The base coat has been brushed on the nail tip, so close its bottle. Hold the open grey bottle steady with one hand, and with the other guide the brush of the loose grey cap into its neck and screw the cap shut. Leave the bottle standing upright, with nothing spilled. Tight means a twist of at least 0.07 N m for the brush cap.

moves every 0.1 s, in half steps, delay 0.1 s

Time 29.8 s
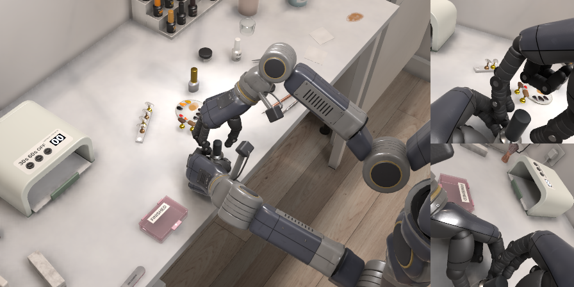C549 R513746463500600500404500473030t515525624i524569626m506570626r490540565l478539559e596729440 L512758462529559575593500464024t516474624i524435625m507434625r490457556l478458551e588748378

R503500499499412502500
R502498501499420502500
R502498501500436500500
R503498499500454500500
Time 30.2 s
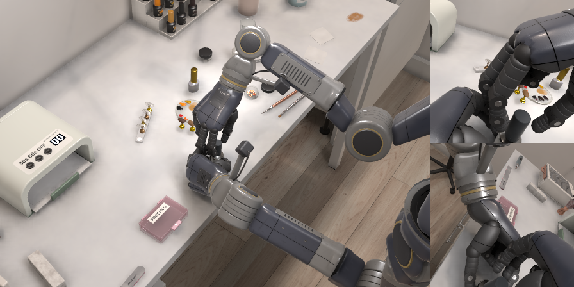C549 R513746463500600500441500419030t515525624i524569626m506570626r490540566l478539559e588719452 L512758462529559575593500464024t516474624i524435625m507434625r490457556l478458551e588748378

R503498499500476500500
hold
hold
hold
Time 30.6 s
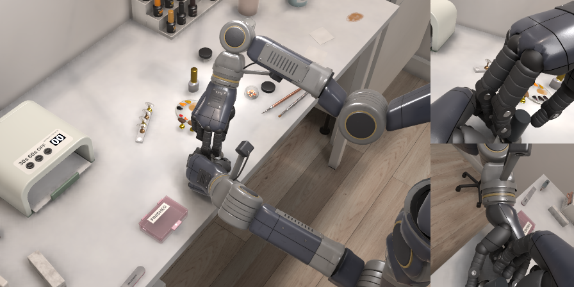C549 R513746463501600500460500408030t515525624i524569626m506570626r490540566l478539559e585714456 L512758462529559575593500464024t516474624i524435625m507434625r490457556l478458551e588748378

Rt500504500i500494500m500494500
hold
R502500501t500504501i500494500m500494500
R502500501500502500500t500504501i500494500m500494500
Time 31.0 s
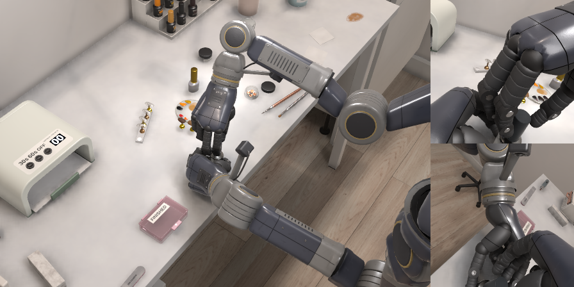C549 R513746463501600500459500409023t515527624i524564626m506565626r490540566l478539559e585714456 L512758462529559575593500464024t516474624i524435625m507434625r490457556l478458551e588748378

Rt500504500i500494500m500494500
R501500498t500506500i500494500m500494500
R503500499500502500500i500499499m500500499
R503500499500508500500t501511497i499495498m500495497r500500499
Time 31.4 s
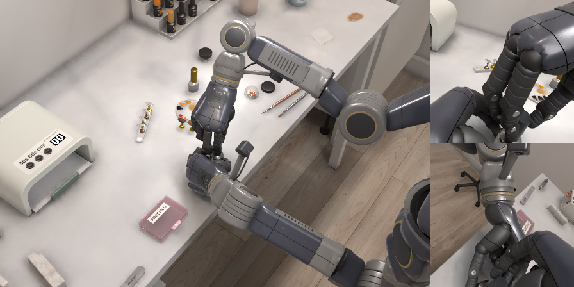C549 R513746463501600500459500409014t515531625i524559626m507560626r490540566l478539559e585714456 L512758462529559575593500464024t516474624i524435625m507434625r490457556l478458551e588748378

R503502499500518500500t502520492i498490496m499490495r500500497l501500497
R503500499500532500500t503526489i497486495m499486494
R503500499500550500500r500500497e521536464
R501500498502564501500r500500497l501501498
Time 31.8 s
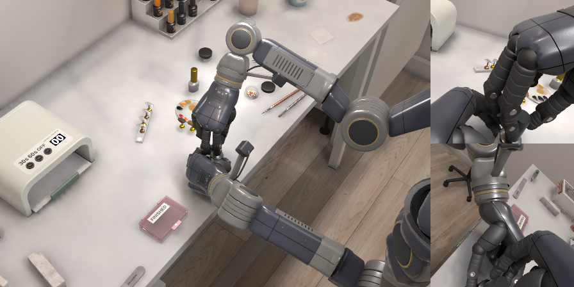C549 R513746463501600500446500416011t515533624i524558625m506560625r490540564l479539557e587718453 L512758462529559575593500464024t516474624i524435625m507434625r490457556l478458551e588748378

R501500498502576501500m499487494l501501498
R502500501500584500500r500500497l500501498
R502500501500586500500
R501500498500588500500i497487495r500501497l500500498
